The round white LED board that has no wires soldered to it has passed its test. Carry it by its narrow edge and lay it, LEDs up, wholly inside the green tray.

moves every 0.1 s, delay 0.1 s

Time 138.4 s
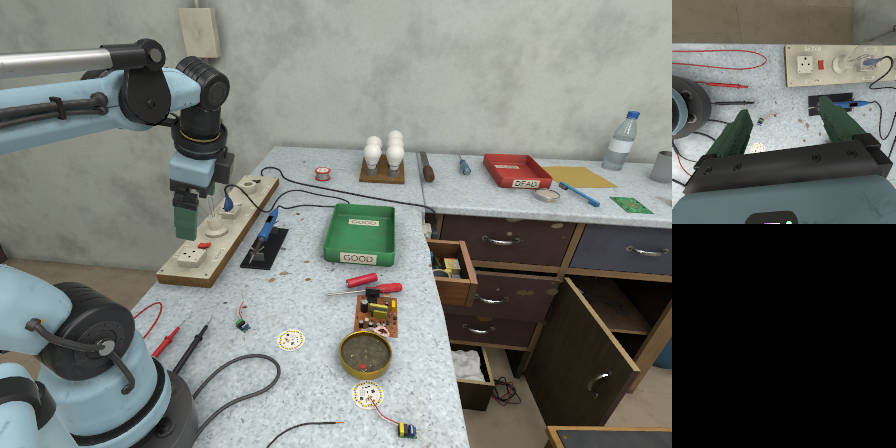C531 R444575380470592525502474597094

hold
R505504498500499498500
R512510494500497496489
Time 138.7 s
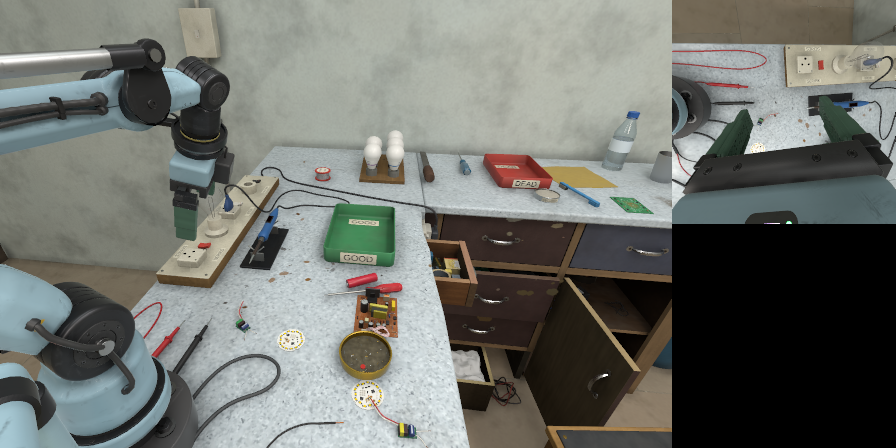C531 R445575380471592525502474597094

R521516489499494492500
R529522486498491489487
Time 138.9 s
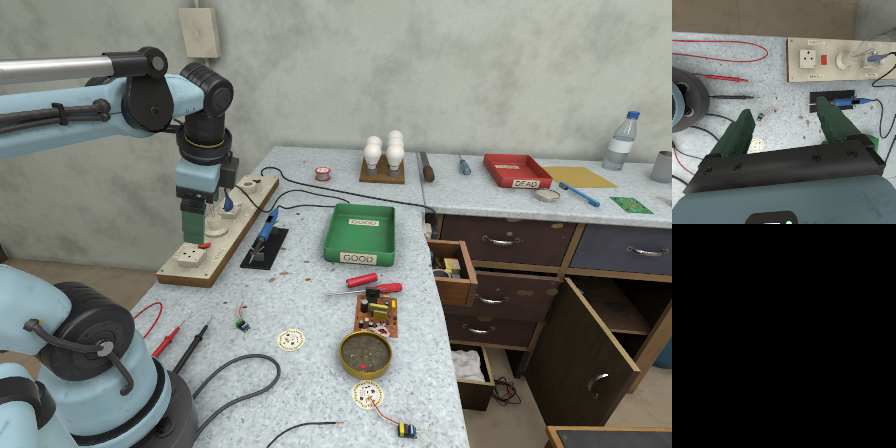C531 R449579378475594524496474597083

R532525485498489486500
R531525486499488485492
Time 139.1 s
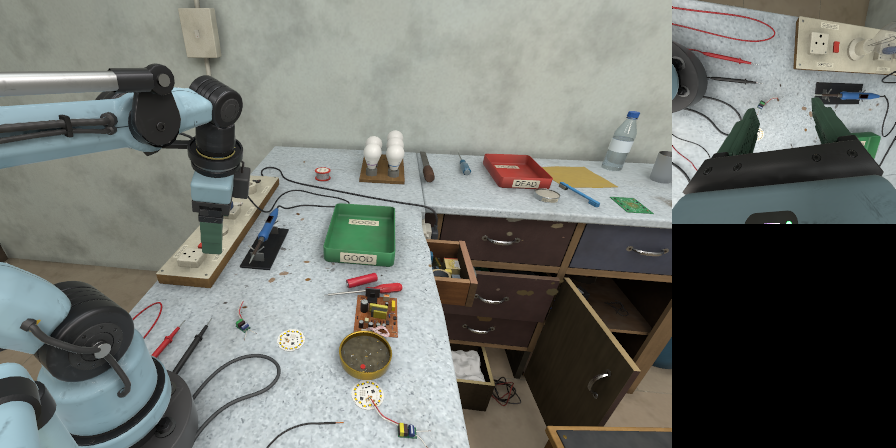C531 R456584375482596521486477596074

R529524487499488484500
R528524488498488484490
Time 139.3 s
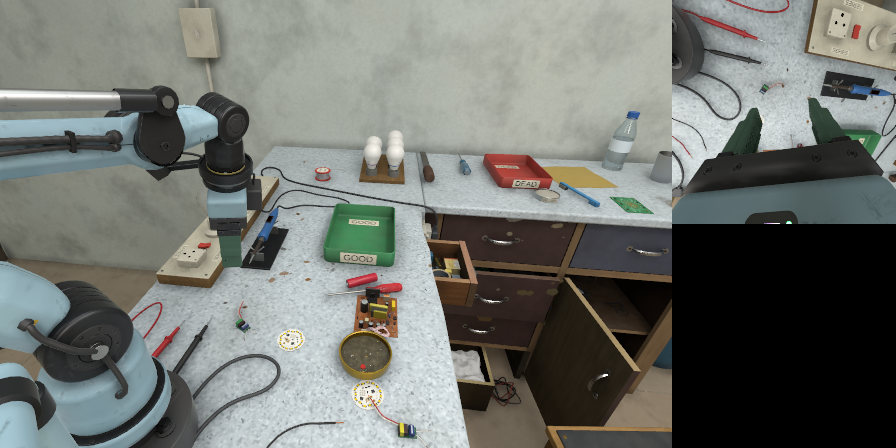C531 R462589372491598519475479595066

R527524488498488484500
R527524489498489484500
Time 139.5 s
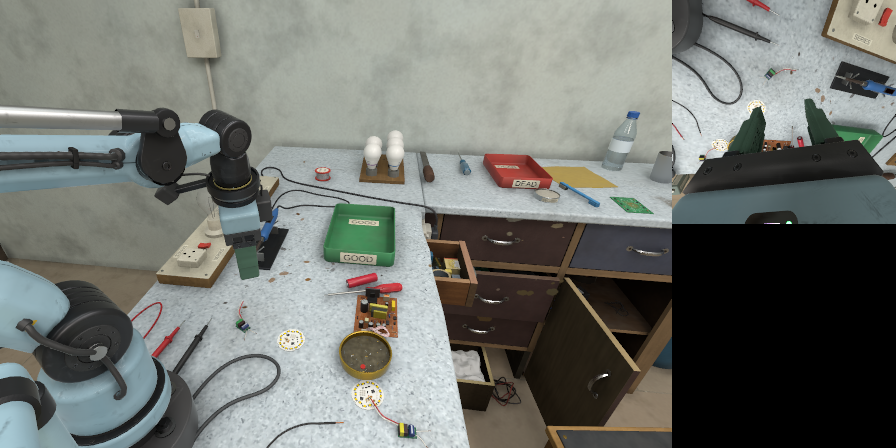C531 R466593370498598518467483593056

R527527488498489484500
R527529489498488485500
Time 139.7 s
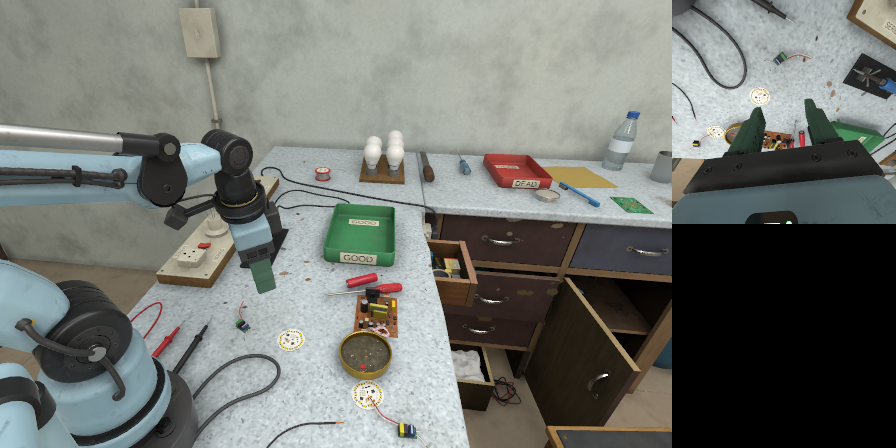C531 R473600367510598517456490589056

R525532490499489486500
R522534491499491489500
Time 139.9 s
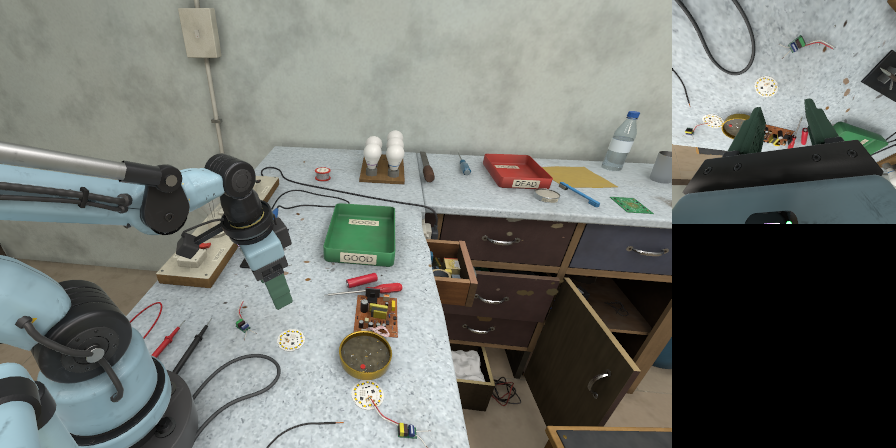C531 R478605366517597517449494586056

R517532492499494492500
R510526495
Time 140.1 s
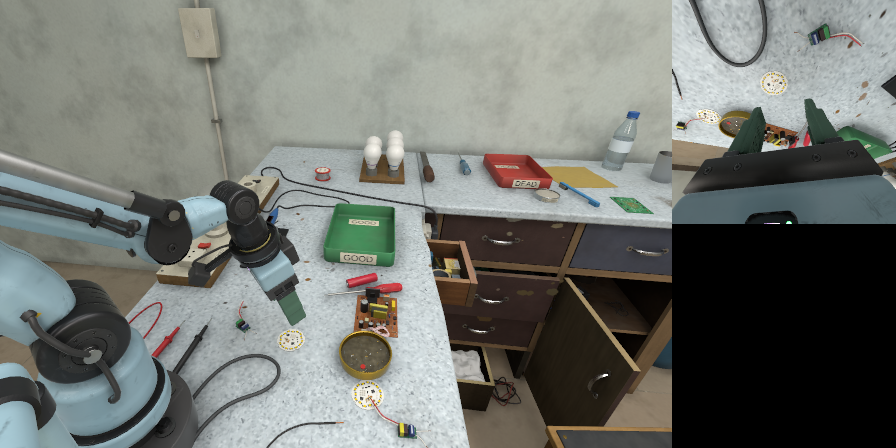C531 R482612364523596518444498583056

R504517497
R501507499
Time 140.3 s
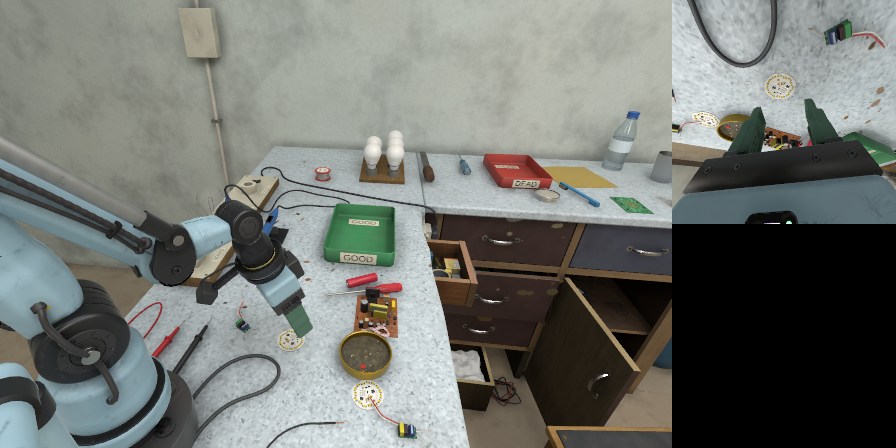C531 R484618363525595518443500582056

R500502500
hold
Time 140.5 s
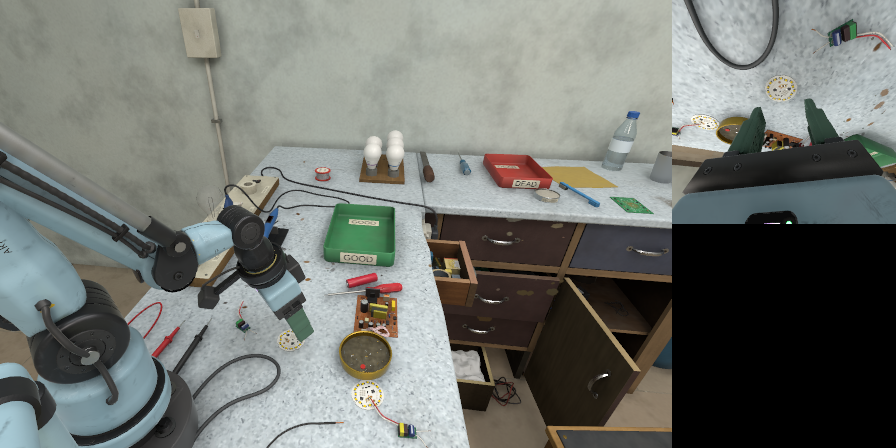C531 R484618363525595518443500582056

hold
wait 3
R500507500
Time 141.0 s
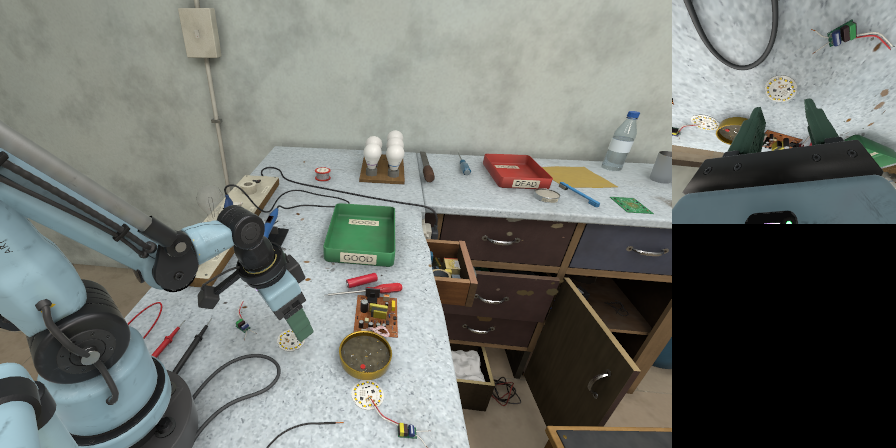C531 R484618363525595517443500582056

R501513500
R501515500
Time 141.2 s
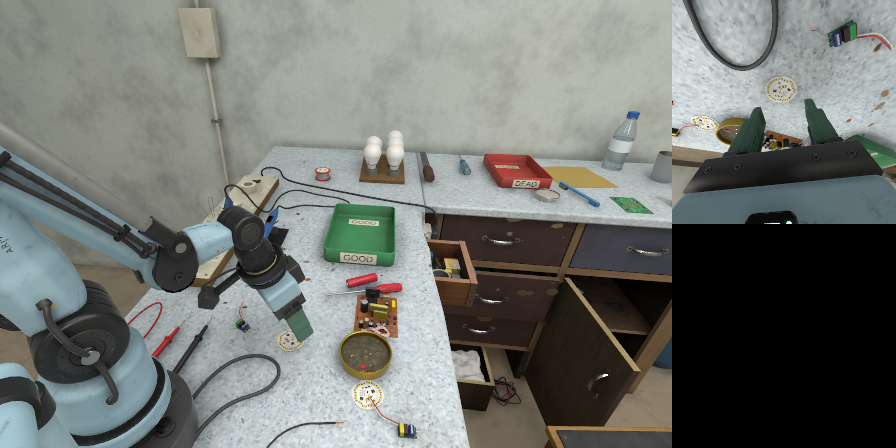C531 R484620363525595518443500582056

R500514500
R500510500
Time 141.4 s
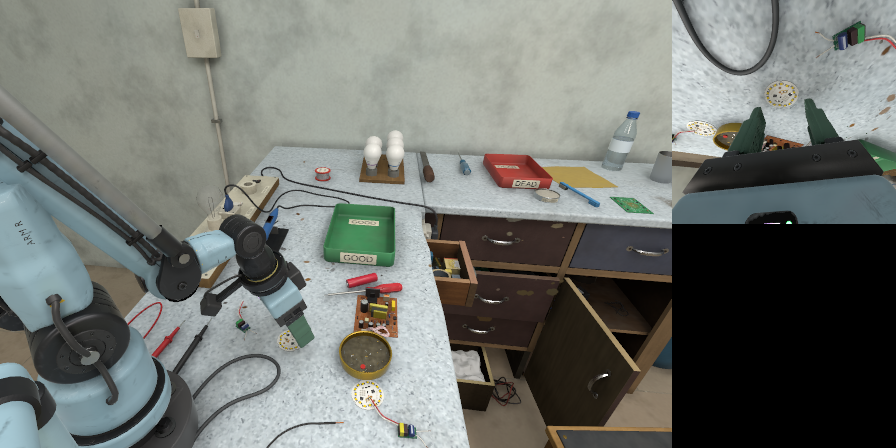C531 R484623363525595518443500582056

R500506500
R500503500
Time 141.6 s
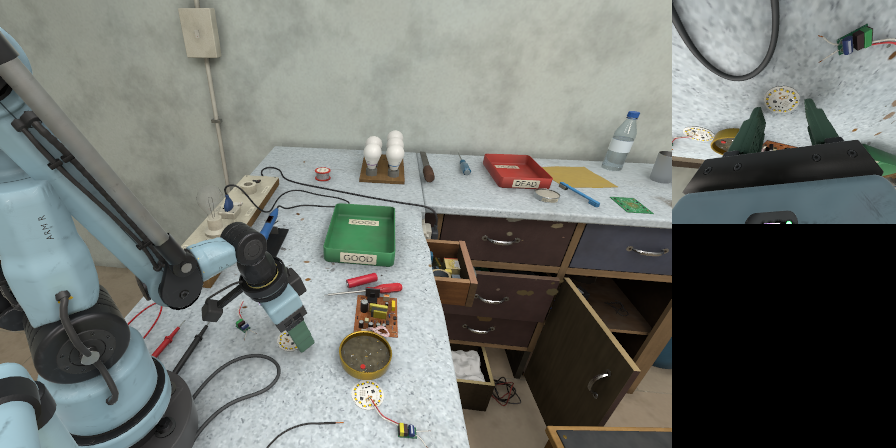C531 R484625363525595518443500582056

R500502500
hold
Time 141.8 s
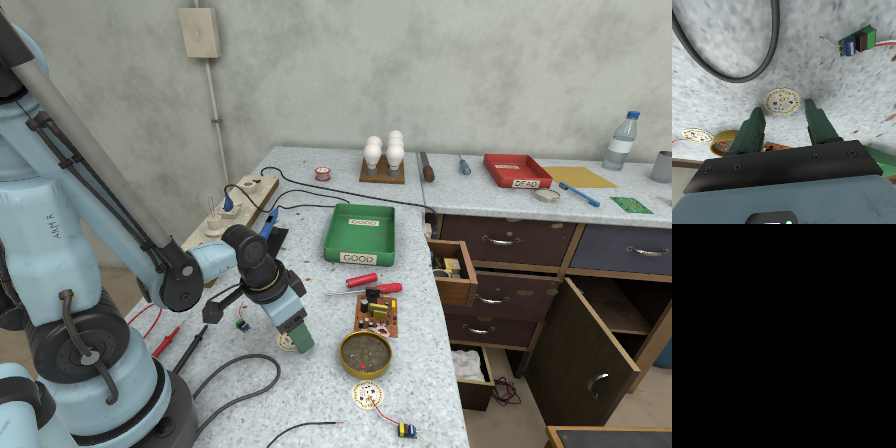C531 R484626363525595518443500582056

hold
R500500500500500499488
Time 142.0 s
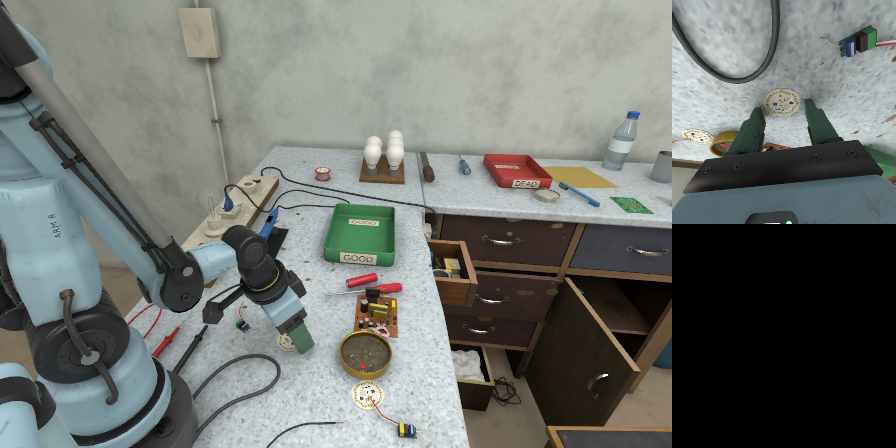C531 R484626363525595517443500582056

hold
R500500500500500500500
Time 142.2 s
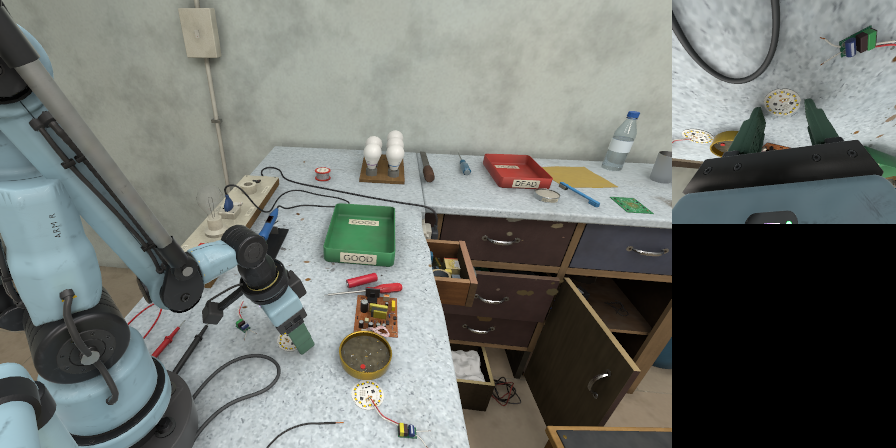C531 R484626363526595517443500582056

hold
hold
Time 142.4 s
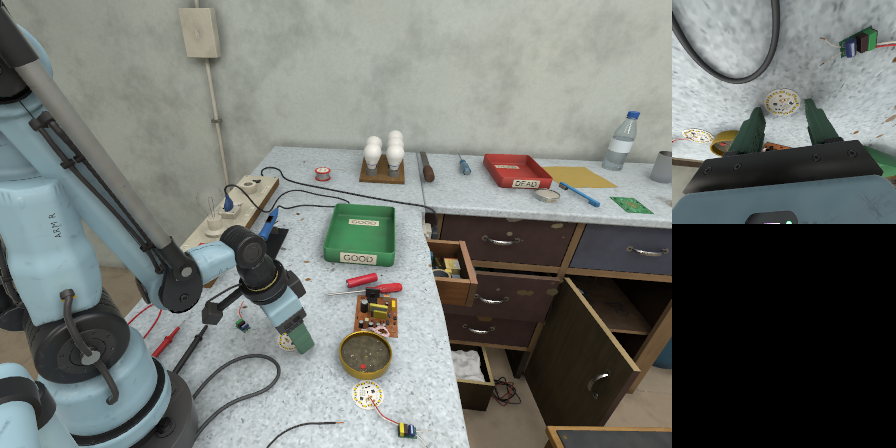C531 R484626363525595517443500582053

hold
hold
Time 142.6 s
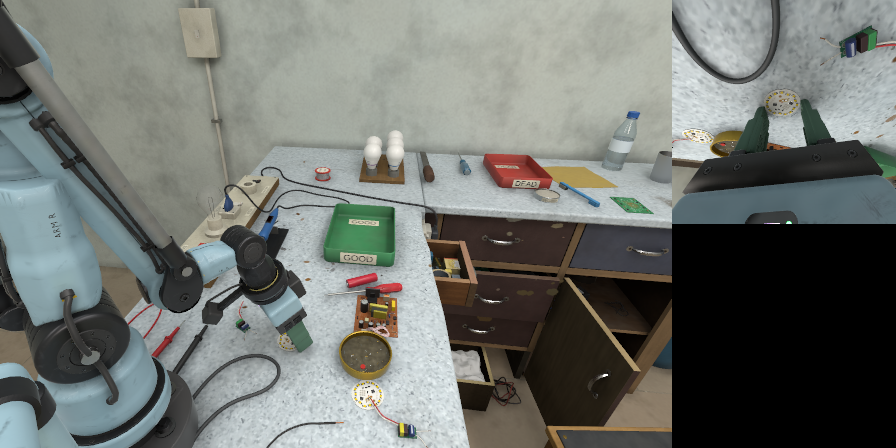C531 R484626363525595517443500582046

R500494500
R500487501
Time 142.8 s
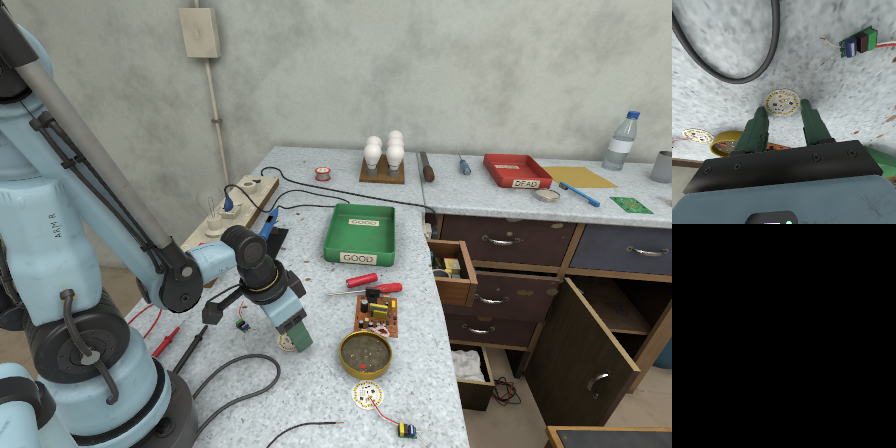C531 R484625363525595517443500582046

R501479503
R502473505
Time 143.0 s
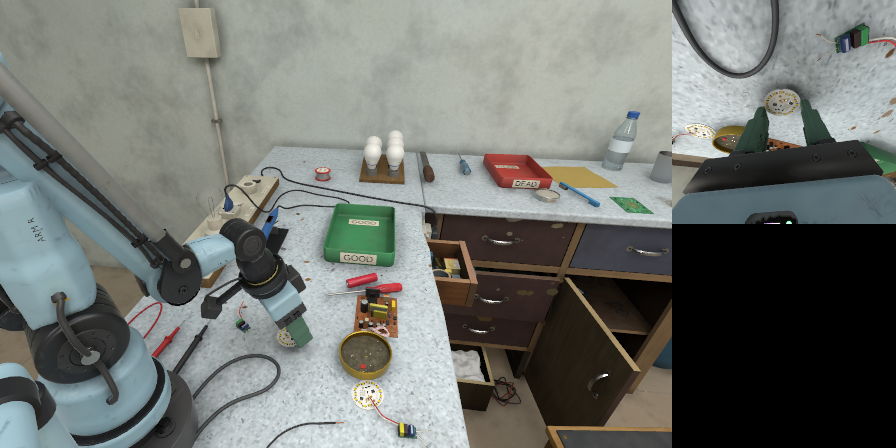C531 R484622363525595517443500582046

R503476507
R504482508
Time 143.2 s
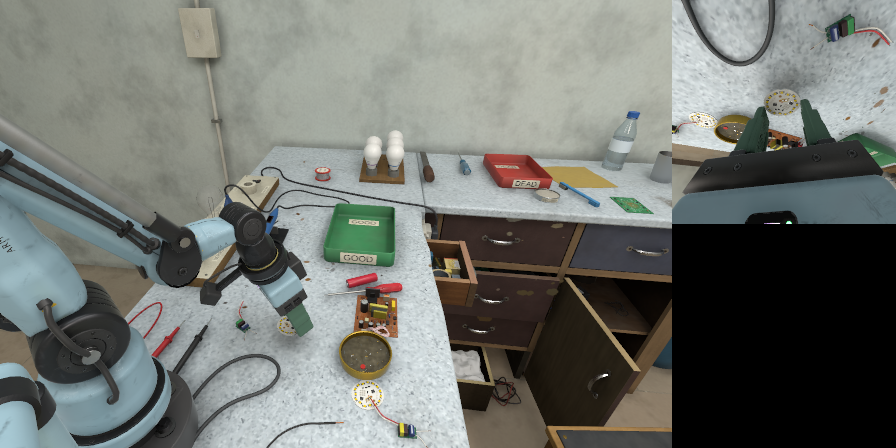C531 R485615364525595517443500582046

R503491505
hold
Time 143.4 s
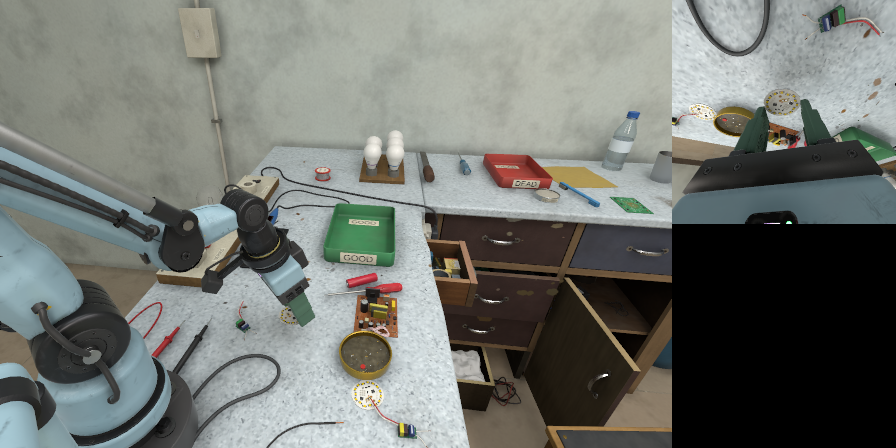C531 R485613366525595517443500582046

hold
R503499509
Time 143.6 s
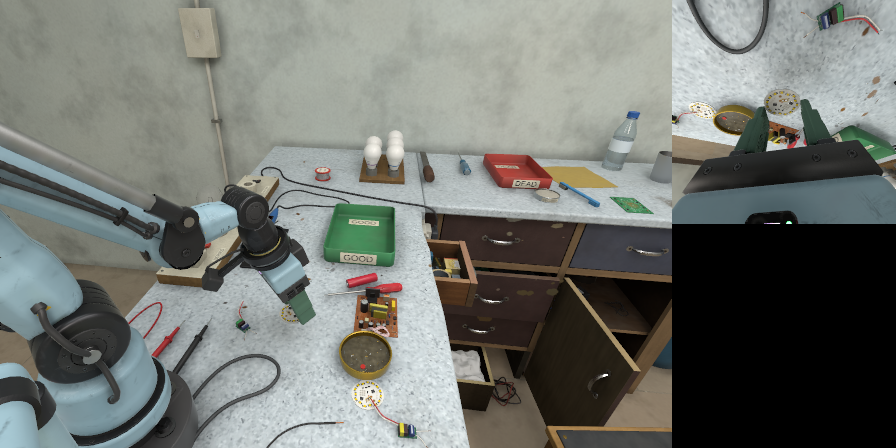C531 R485613366525595517443500582046

R508497518
R513496529
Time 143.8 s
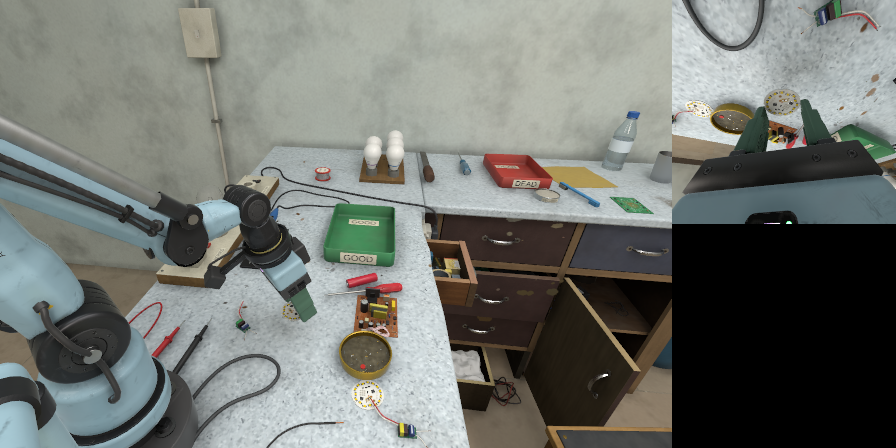C531 R487612369525595517443500582046

R517496538
R519496545501500499500
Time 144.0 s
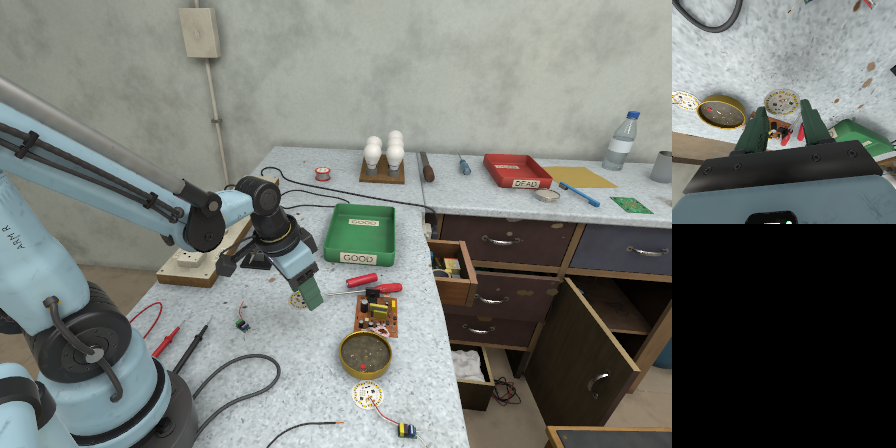C531 R490612377525595517443500582046

R520496547
R521497548
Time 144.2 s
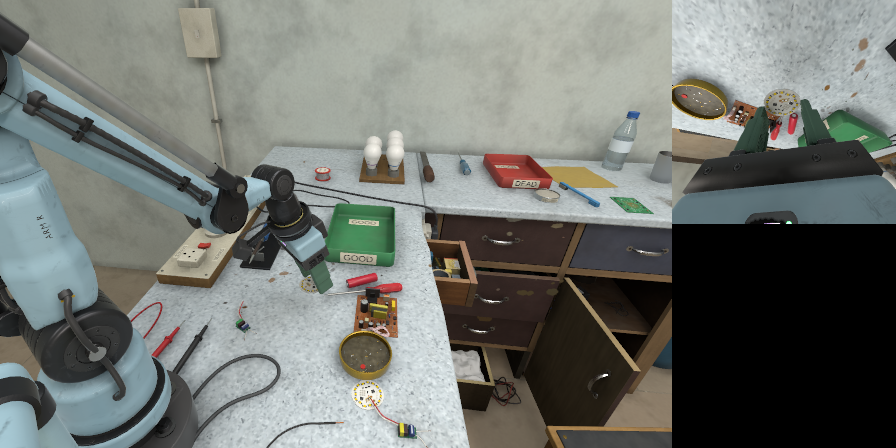C531 R495611387526595518443500582046

R521498547
R521499547501500499500
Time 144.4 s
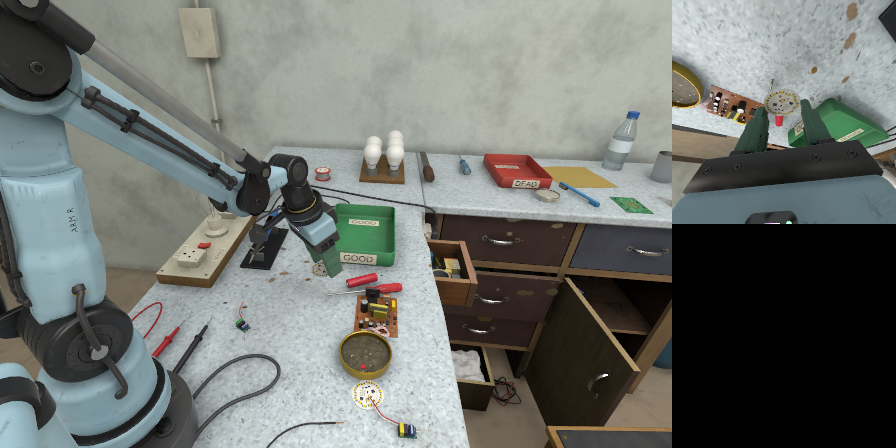C531 R499610397526595518443500582046

R521499548
R521500548
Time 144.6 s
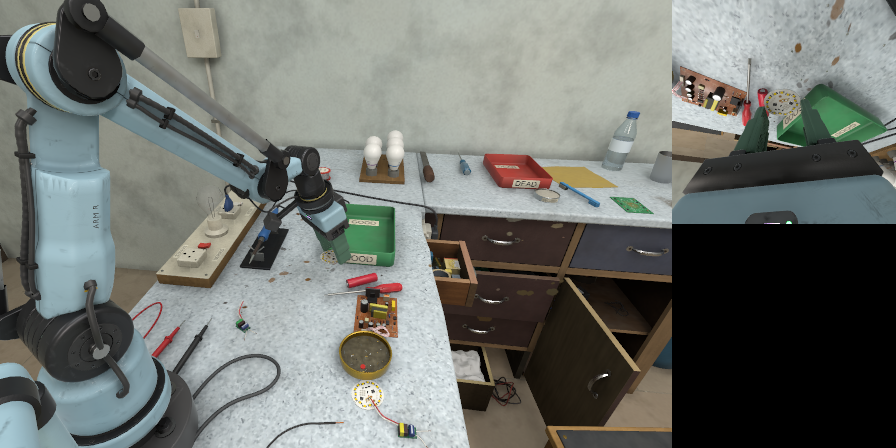C531 R504610407527595518443500582046

R521502548
R521506547501500499500
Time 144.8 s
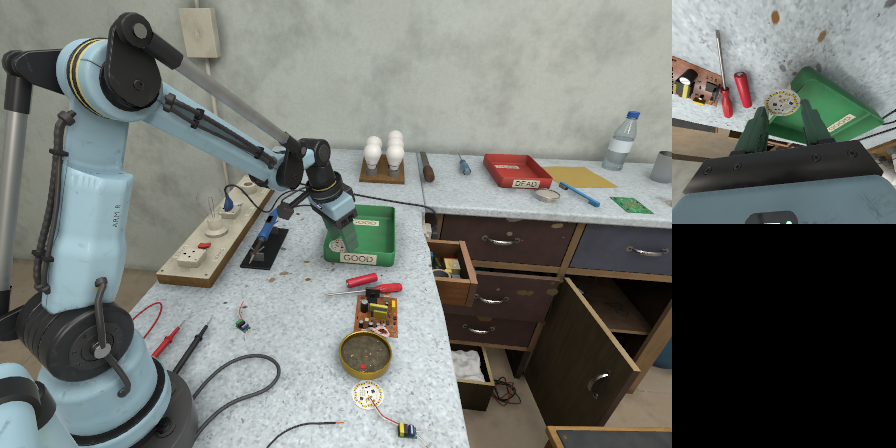C531 R508611418527595518443500582046

R520509545
R517515539
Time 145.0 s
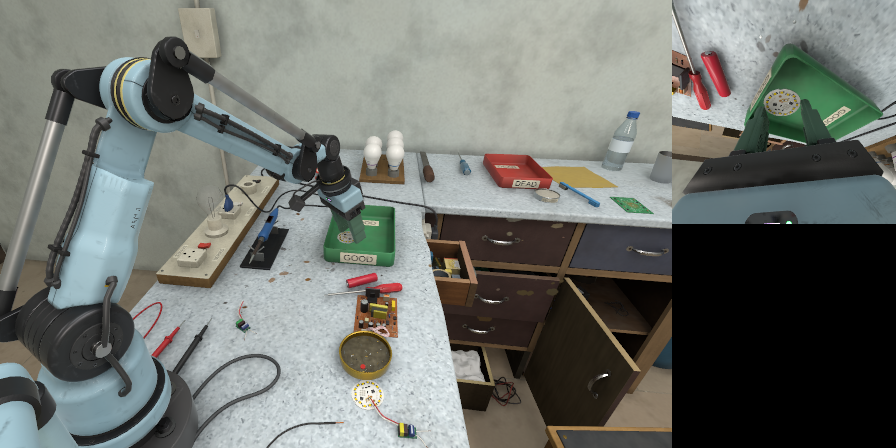C531 R512613427527595518443500582046

R513520529
R508522517
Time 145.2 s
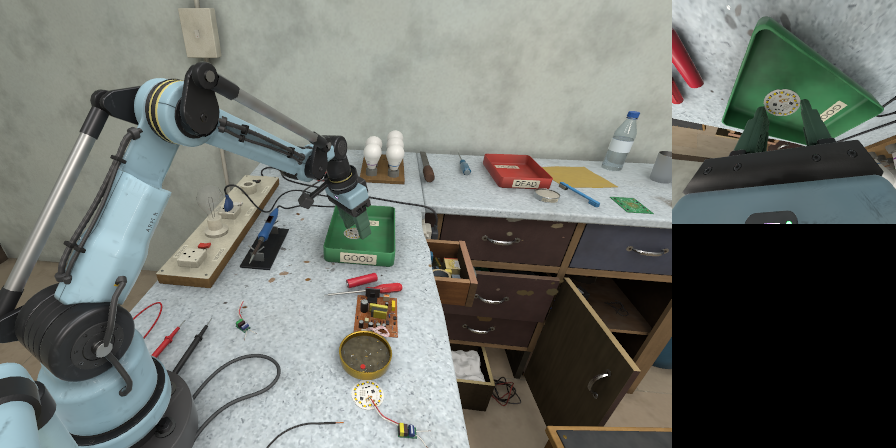C531 R515617434527595518443500582046

R504521508
R501517503
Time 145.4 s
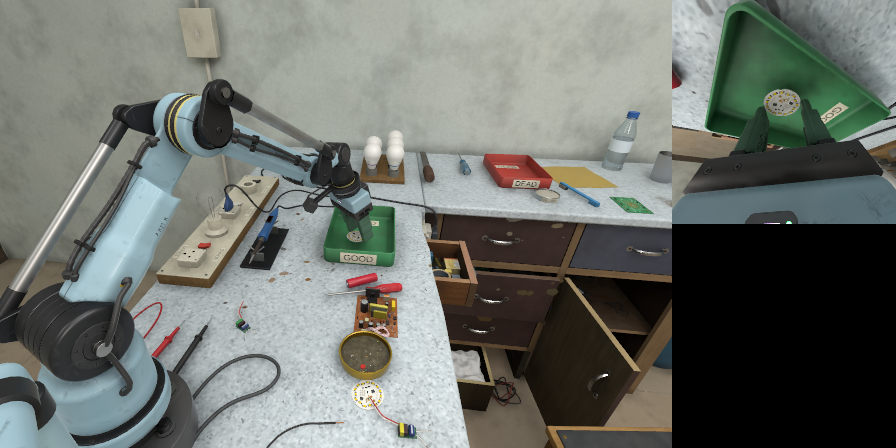C531 R516621436527594518443500582046

R500511501
R500506500
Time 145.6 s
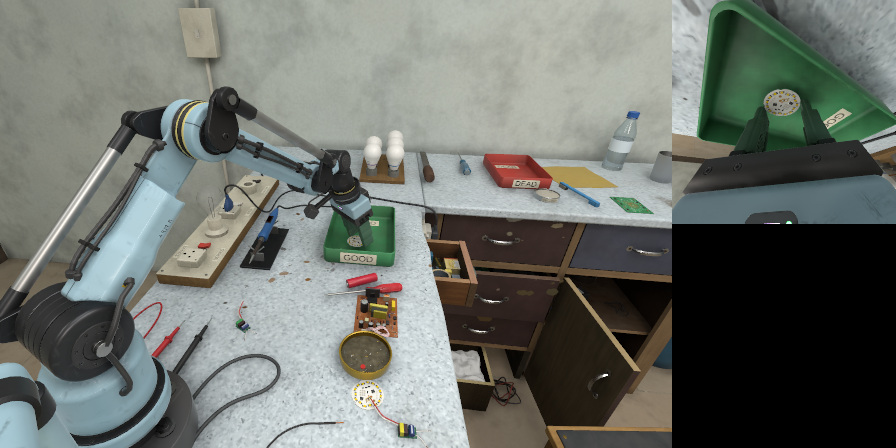C531 R516624436527594519443500582046

R500503500
hold
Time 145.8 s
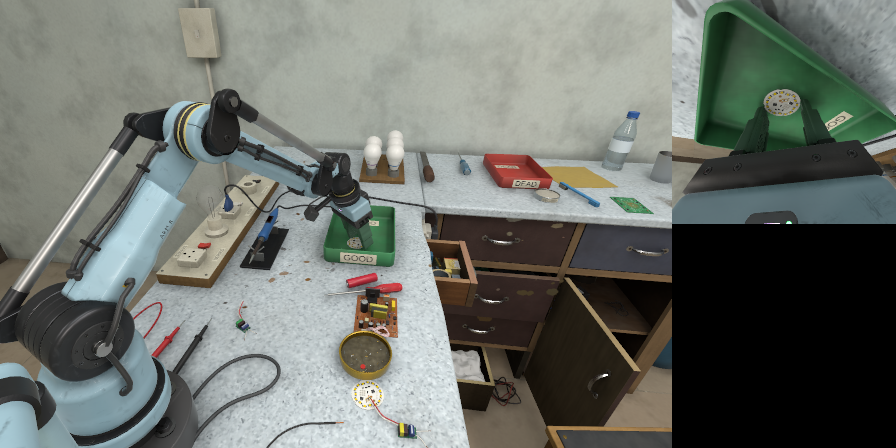C531 R516625436527594519443500582046

hold
R500500500500500500518
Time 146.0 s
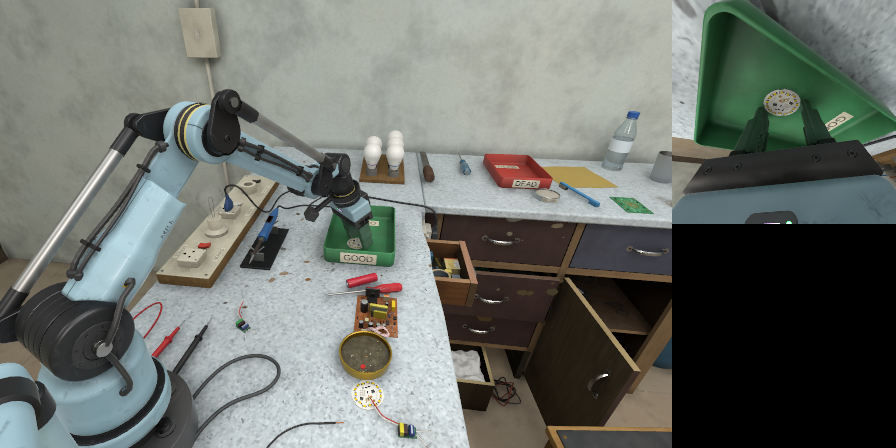C531 R516625436527594519443500582046

hold
hold
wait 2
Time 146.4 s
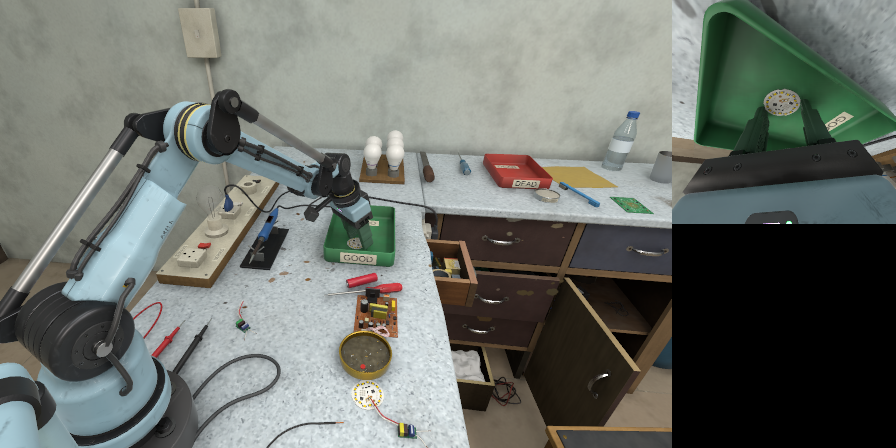C531 R516625436527594519443500582050

hold
R500499500
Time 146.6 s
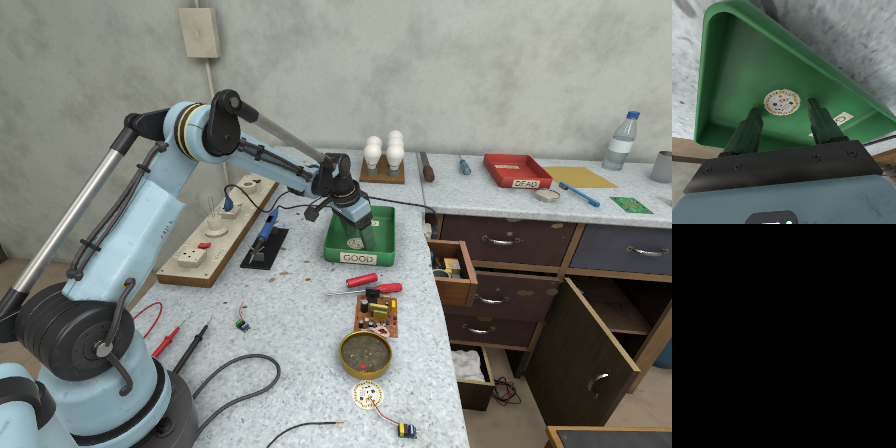C531 R516625436527594519443500582064

R500491500
R500482499
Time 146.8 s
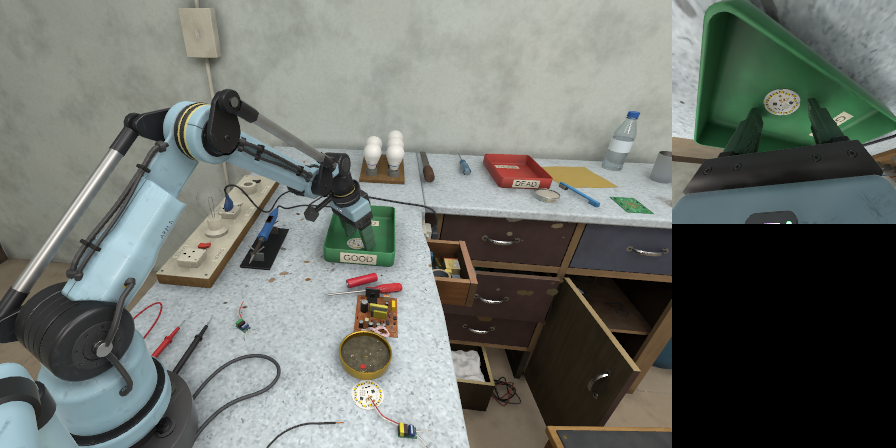C531 R516623436527594519443500582064

R498469497
R496459493
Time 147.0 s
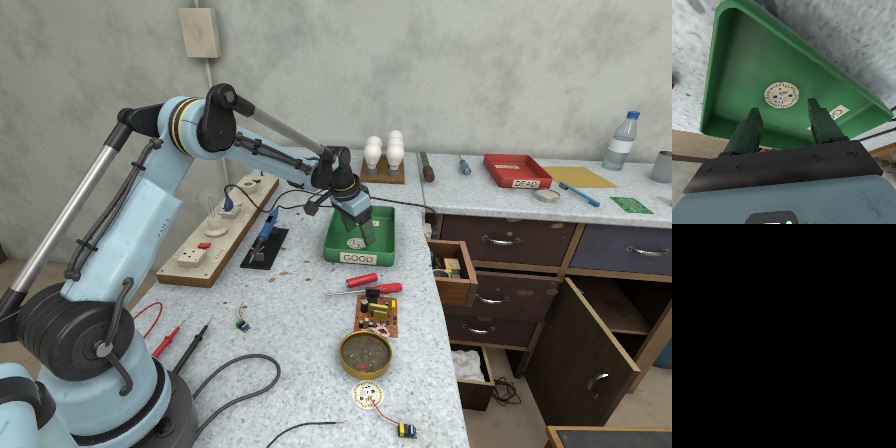C531 R516618436527594519443500582064

R492455489
R490459486
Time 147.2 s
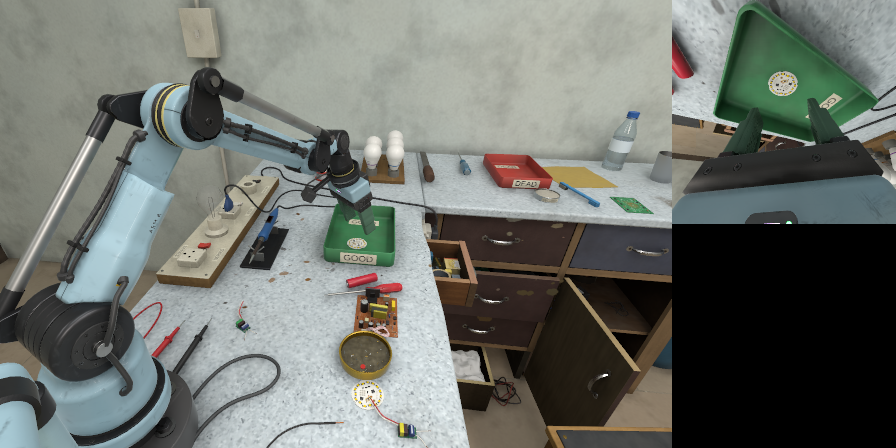C531 R514608433527594519443500582064

R491470487
R493482489
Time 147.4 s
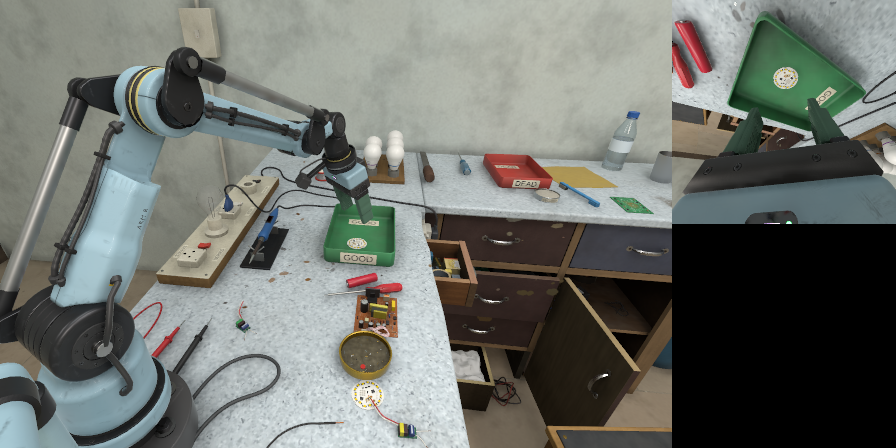C531 R512601430527594519443500582064

R496491494
hold
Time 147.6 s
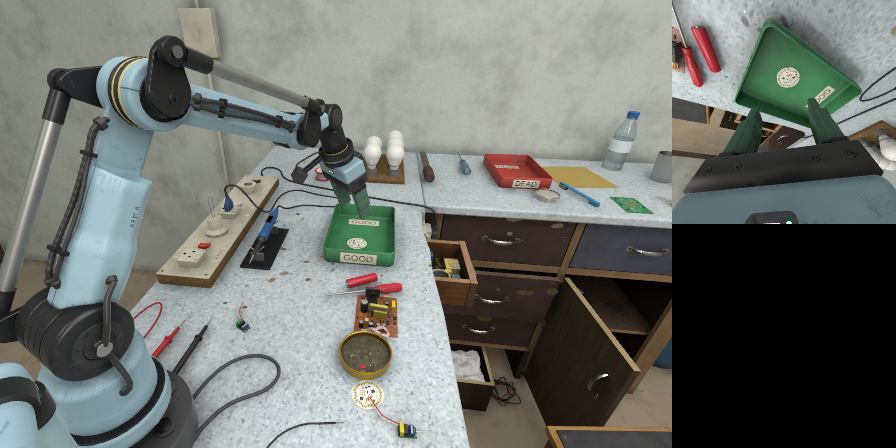C531 R511599429527594519443500582064

hold
hold
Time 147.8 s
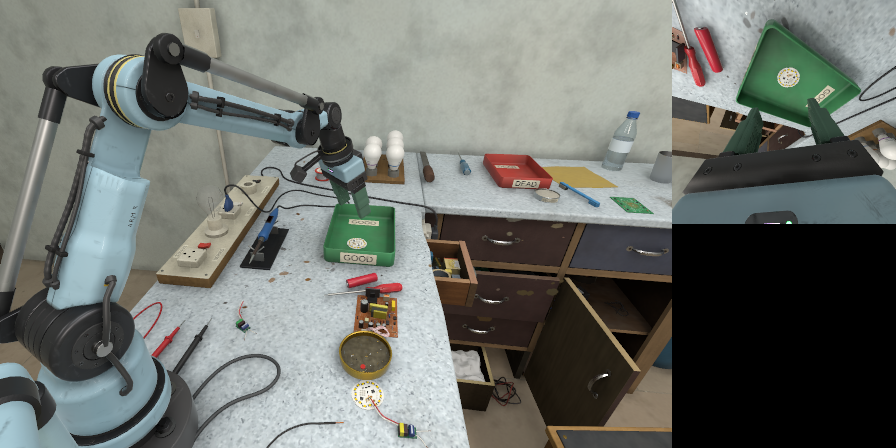C531 R511599429527594519443500582064

hold
hold
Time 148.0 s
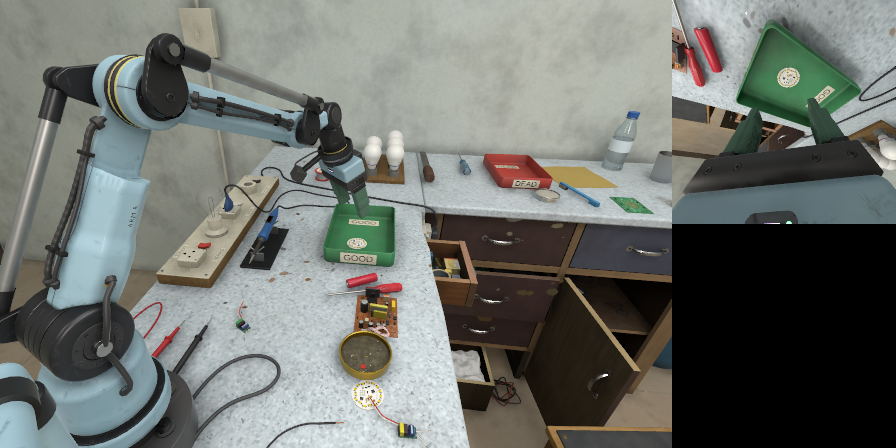C531 R511599429527594519443500582064

hold
hold
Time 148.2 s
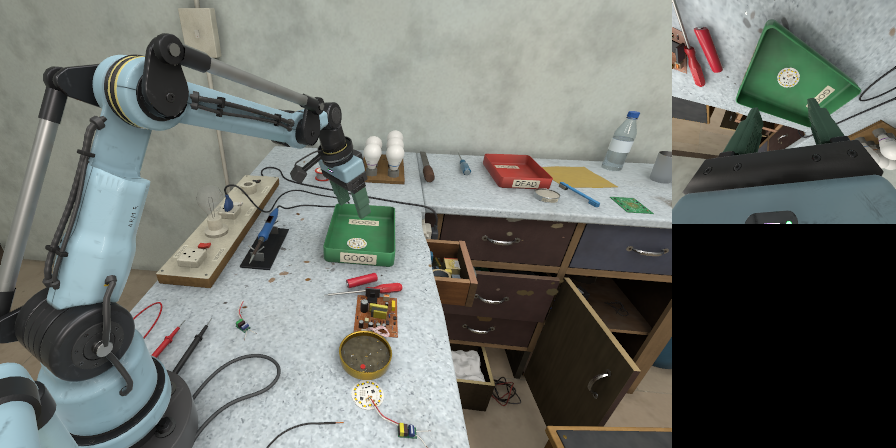C531 R511599429527594519443500582064

hold
hold
